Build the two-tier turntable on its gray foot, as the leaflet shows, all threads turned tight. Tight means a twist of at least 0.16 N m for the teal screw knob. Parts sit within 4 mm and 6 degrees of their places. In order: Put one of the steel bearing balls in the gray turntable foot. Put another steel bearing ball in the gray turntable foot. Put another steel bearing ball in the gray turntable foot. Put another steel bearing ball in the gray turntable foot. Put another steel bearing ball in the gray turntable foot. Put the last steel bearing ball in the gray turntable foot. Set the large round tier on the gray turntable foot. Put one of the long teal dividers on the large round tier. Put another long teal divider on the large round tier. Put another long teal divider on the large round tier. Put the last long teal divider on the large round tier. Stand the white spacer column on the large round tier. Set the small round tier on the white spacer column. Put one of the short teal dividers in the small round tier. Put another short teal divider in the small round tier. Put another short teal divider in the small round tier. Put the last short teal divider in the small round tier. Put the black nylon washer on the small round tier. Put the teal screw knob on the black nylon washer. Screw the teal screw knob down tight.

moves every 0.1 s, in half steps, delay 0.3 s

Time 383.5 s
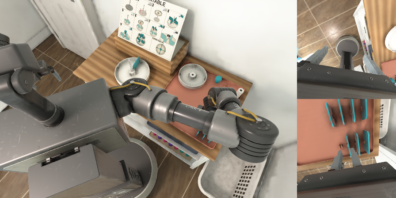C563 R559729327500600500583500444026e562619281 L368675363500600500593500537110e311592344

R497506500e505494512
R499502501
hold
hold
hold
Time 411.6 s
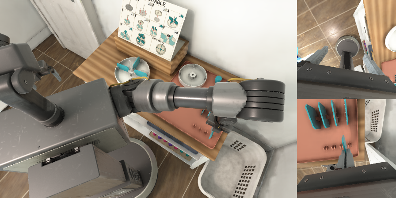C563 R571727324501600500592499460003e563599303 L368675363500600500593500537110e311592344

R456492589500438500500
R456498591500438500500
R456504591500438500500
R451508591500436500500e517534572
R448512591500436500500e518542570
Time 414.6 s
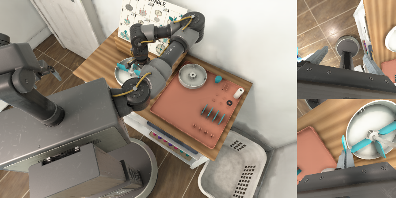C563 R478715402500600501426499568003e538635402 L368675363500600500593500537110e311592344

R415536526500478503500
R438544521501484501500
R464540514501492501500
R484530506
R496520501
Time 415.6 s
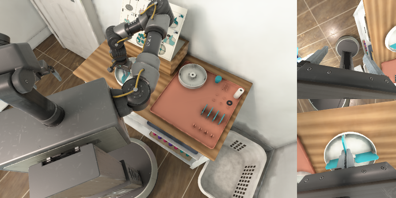C563 R452723407500600500410500544003e505628418 L368675363500600500593500536110e311592344

hold
R503506500500496500500
R504514502500492500500
R504520502
R501524501
R500524500500502500500
R499524499500504500500
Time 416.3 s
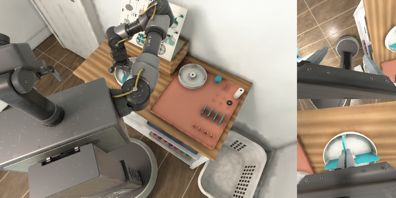C563 R452726407500600500409500541003e505630418 L368675363500600500593500537110e311592344

R497520500
R499512501
R500504500
hold
hold
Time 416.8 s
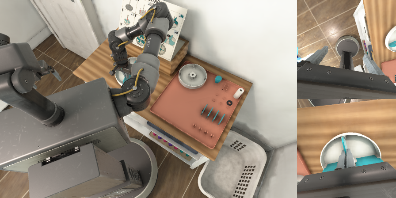C563 R452732407500600500409500543003e504634418 L368675363500600500593500537110e311592344

R500500500500500500540
R500500500500500500540
R500500500500500500540
R500500500500500500534
hold
hold
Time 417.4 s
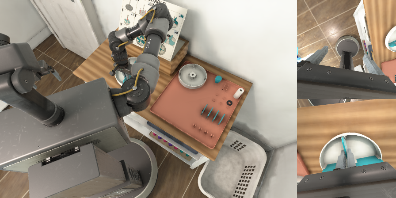C563 R452732407500600500409500543015e504635418 L368675363500600500593500537110e311592344

hold
hold
R500488500
R500470500
R504458499500504500500e509464495
R513454496500512500500e516460491
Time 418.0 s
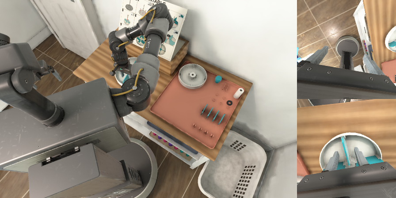C563 R452732407500600500410500543049e504635418 L368675363500600500593500537110e311592344

R526460496500520500500
R538470498500528500500
R548482499500532500500
R551490502500534500500
R552498504499536499500
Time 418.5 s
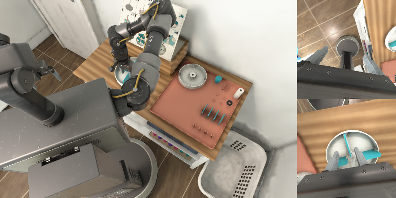C563 R456721407500600500415500552049e512626415 L368675363500600500593500537110e311592344

R555502507499538499500
R556508508500538500500
R559512511500538500500
R563518510500536500500
R569522507501538499500e560514462
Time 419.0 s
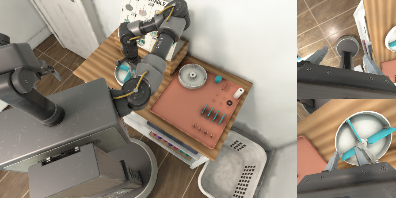C563 R469720408500600500435500576049e524627410 L368675363500600500593500536110e311592344

R573526503501538499500
R576528501500536500500
R582530495500536500500
R590530491500538500500
R594528487500538500500
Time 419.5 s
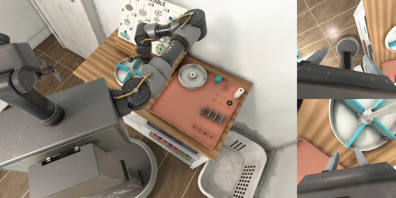C563 R487725410500600500466500594049e541632400 L368675363500600500593500537110e311592344

R598526483501536499500
R603524479501536499500
R603520476500534500500
R604516475500534500500
R604512475501532499500
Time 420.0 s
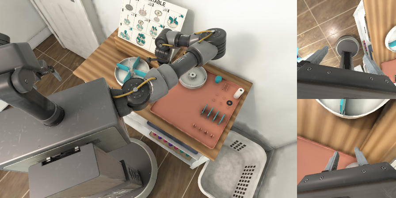C563 R512733408500600500500500600049e560640381 L368675363500600500593500536110e311592344

R606508474500532497500
R606506471499530499500e525502423
R603504471500530500500e519492431
R606502471501530499500e514496436
R605498472501528499500e511496447
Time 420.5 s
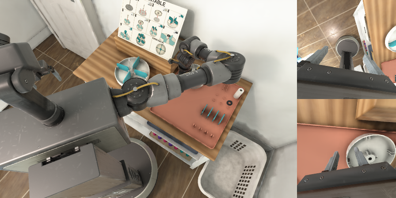C563 R543737401500600500534500594049e573645351 L368675363500600500593500537110e311592344

R603496471500528500500e509486459
R603490471499528499500
R602484472500528497500e505480473
R602478472501528499500e502474479
R602472472501528499500
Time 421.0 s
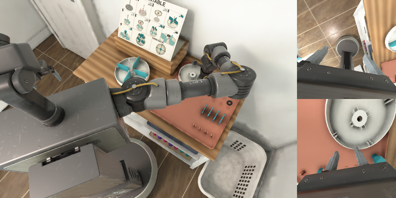C563 R570737393499600500557501582049e576643339 L368675363500600500593500536110e311592344

R600468473499526499500e498474504
R599464475499526499500
R595462476500524497500
R587466477501522499500e496482525
R572480481500520500500
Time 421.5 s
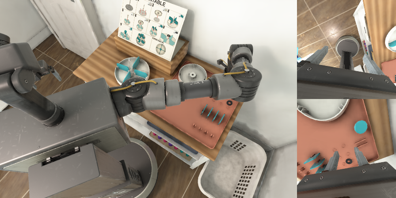C563 R598731386499600500576500565049e576637335 L368675363500600500593500536110e311592344

R553496487499514499500
R531510493499508499500
R514516498
R503516500
R499510499
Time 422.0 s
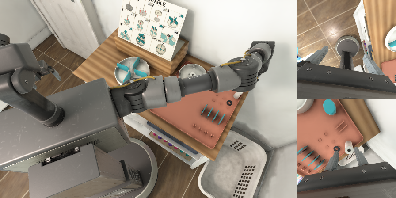C563 R619724381500600500587500549049e575634343 L368675363500600500593500537110e311592344

R497506500
hold
R500500500
hold
hold
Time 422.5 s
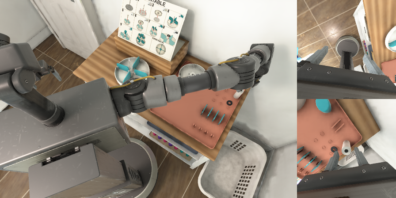C563 R621728380500600500588500548049e574636345 L368675363500600500593500537110e311592344

R499520496
R500542492
R500544494
R501536499
R500524500
R500512500501500499500
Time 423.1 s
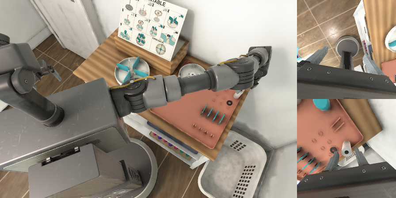C563 R621732379500600500588500548049e574638345 L368675363500600500593500537110e311592344

hold
R499500499
hold
hold
R500500500500500500460
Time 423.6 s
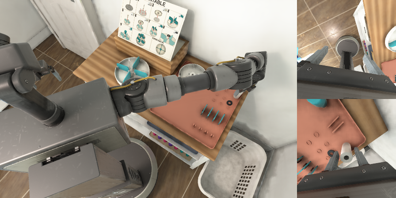C563 R621738379500600500588500548049e574640346 L368675363500600500593500537110e311592344

R500500500500500500460
R500498500500500500460
R500498500500500500460
hold
hold
R499496499
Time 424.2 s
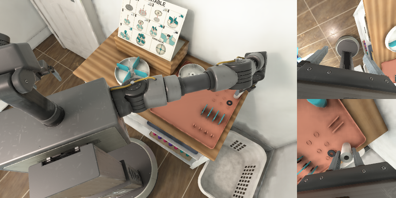C563 R621738379500600500588500548032e574640346 L368675363500600500593500536110e311592344

R499482499
R496466498
R480462499
R460468501e506486456
R433474501500502500500e505484444
R411480503e504484439
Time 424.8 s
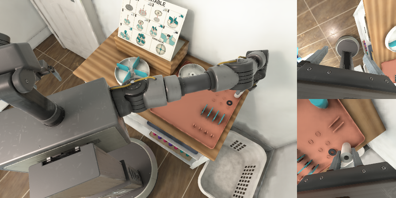C563 R620734379501600500588499548031e575637343 L368675363500600500593500536110e311592344

R398488504e503490443
R394492505500502503500e500498459
R391494508e500498476
R391498508e499488490
R392500512499502501500
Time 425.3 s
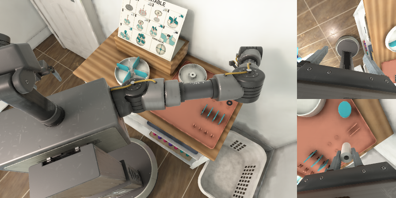C563 R602728380501600500588499547031e576634330 L368675363500600500593500536110e311592344

R390502513
R390500519501502501500
R393500522
R394502526499502501500
R395504531499502501500e494508573
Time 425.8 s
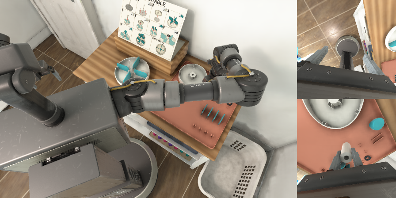C563 R570727383501600500589499545031e576632329 L368675363500600500593500537110e311592344

R398506536
R402506541499502501500
R403506548
R406508551
R410510558500502500500
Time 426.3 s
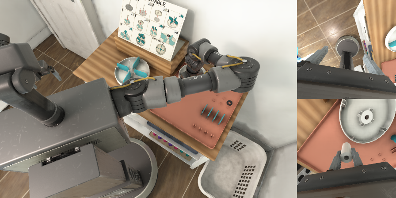C563 R544728390501600500590499544031e575635344 L368675363500600500593500537110e311592344

R412508564
R418504567
R418500570501502501500e442520591
R422490571e439502585
R427474572e437484579
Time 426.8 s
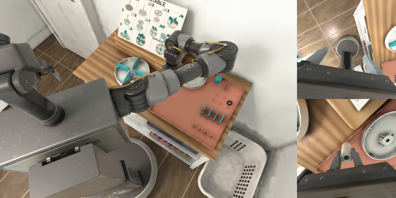C563 R516731406500600500590500543031e562646377 L368675363500600500593500536110e311592344

R433456566e437462571 Le499500499
R436440558e439446561 Le499500499
R439426542e445432547
R438416524e447426537
R437414508e449418527
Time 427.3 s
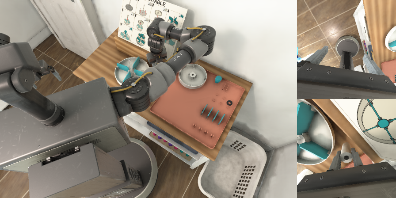C563 R496724425500600500591500542031e545639397 L368675363500600500593500536110e311592344

R434416496e444410521
R430422485499498499500e441408516
R426426478e437404508
R426434473e439418504
R429446473500498500500e445434502
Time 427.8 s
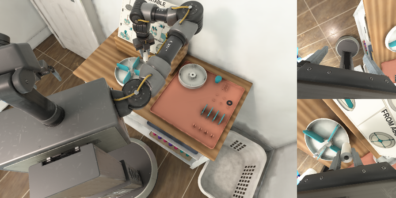C563 R479702429500600500591500542031e530616405 L368675363500600500593500537110e311592344

R442470478e453452502
R458492484e463472504
R478508490
R492514497
R499512499
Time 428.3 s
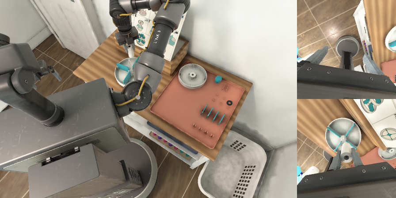C563 R462688423501600501590499543031e517601405 L368675363500600500593500537110e311592344

R500506500
R500502500
hold
hold
hold
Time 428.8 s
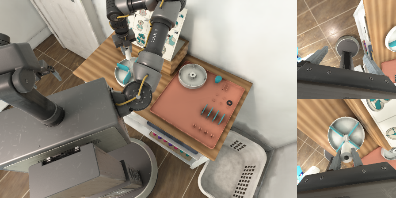C563 R459691422501600500590499543031e514601406 L368675363500600500593500536110e311592344

R500512500499500501500
R499524501
R499530501
R500532500
R500536500
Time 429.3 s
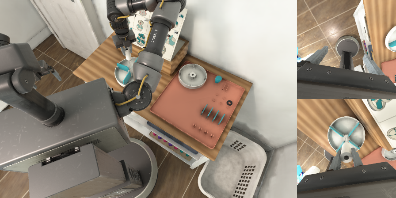C563 R459693422500600499590500543031e514602407 L368675363500600500593500536110e311592344

R500544500501500501500
R500558500
R500572500
R500576500
R497570500e495558518
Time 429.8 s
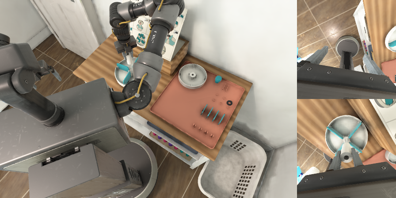C563 R459706422500600500590500543031e513611411 L368675363500600500593500536110e311592344

R499552501
R499536501
R499522501
R499512501
R499506501
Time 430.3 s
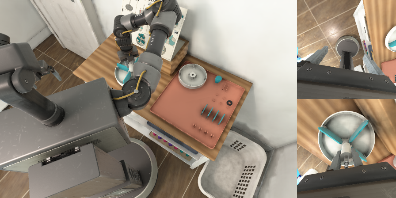C563 R459722422500600500590500543031e512623415 L368675363500600500593500536110e311592344

hold
hold
R500500500500500500513
hold
hold
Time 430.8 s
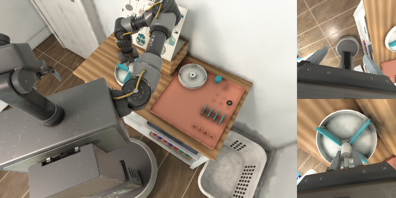C563 R459724422500600500590500543031e512624415 L368675363500600500593500536110e311592344

hold
R499496499
R499480499
R500462500
R502450496500498500500
R505450490
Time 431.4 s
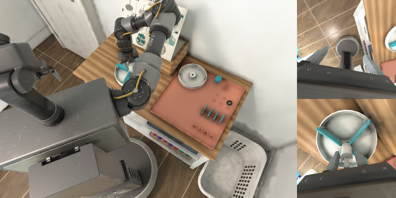C563 R459724422500600500590500543044e511624415 L368675363500600500593500537110e311592344

R517466480499494499500
R533486470499490499500
R551508478500488500500
R570524493500486500500e561518474
R586536508500488500500e568526468
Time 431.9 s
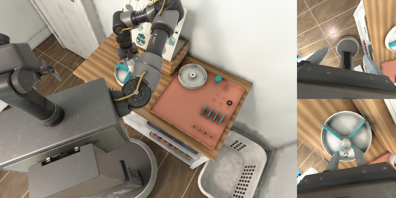C563 R460713420500600500589500545044e515618412 L368675363500600500593500537110e311592344

R594544520500492500500e577536462
R597550514500494500500e580550457
R599550502500494500500e579554450
R598544483500494500500
R598536468501494499500
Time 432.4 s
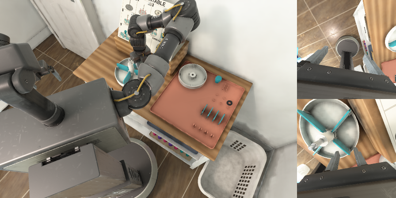C563 R482721420500600500583500555044e537626402 L368675363500600500593500536110e311592344

R598526456501494499500
R598516454
R600508455500498500500
R602502458500496500500
R599502463
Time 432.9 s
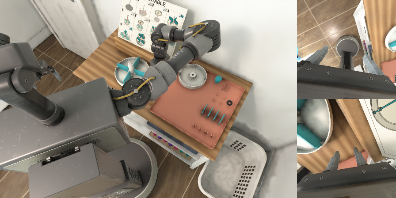C563 R510731413500600500580500560044e559638381 L368675363500600500593500537110e311592344

R593506472500498497500e536522418
R572518481e521508449
R547528489
R521528497
R506522500
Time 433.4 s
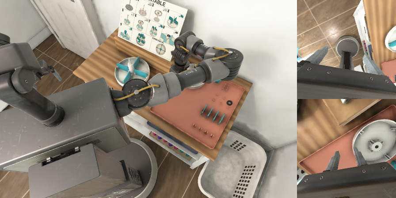C563 R534732404499600500579500562044e570645360 L368675363500600500593500537110e311592344

R500514500
R500508500
hold
hold
hold
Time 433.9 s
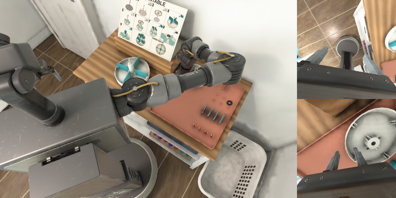C563 R541739402500600500579500562044e571645357 L368675363500600500593500537110e311592344

R497518500
R497534500
R499534501
R499526501
R497518500
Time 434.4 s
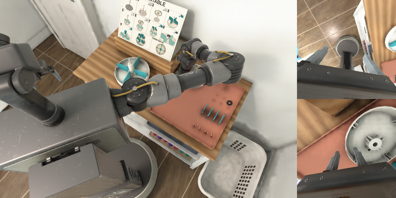C563 R540742402500600500579500562044e571645358 L368675363500600500593500536110e311592344

R499510499
R500504500
hold
hold
R499500499499500501460
